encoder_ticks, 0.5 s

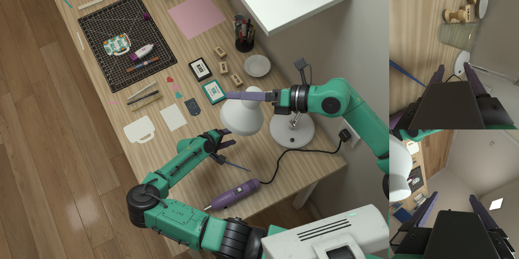R joints 91 -1 -63 64 -63 50 22, 408 281 543, -5 96 -27, -54 20 82, 80. L joints 1 84 -30 107 121 -18 49, 484 311 96, 62 -49 -61, 61 -18 77, 50. Torso joints 781. Camera -66 151 1423, 36 21 -91, 31 -95 -10
3087,2033,1333,2775,1335,2614,2294,80,2063,3008,1706,3261,3425,1839,2605,50,781

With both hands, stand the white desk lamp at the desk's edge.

3004,2038,1296,2845,1359,2356,2735,80,2034,2946,1717,3300,3436,2000,2508,57,781
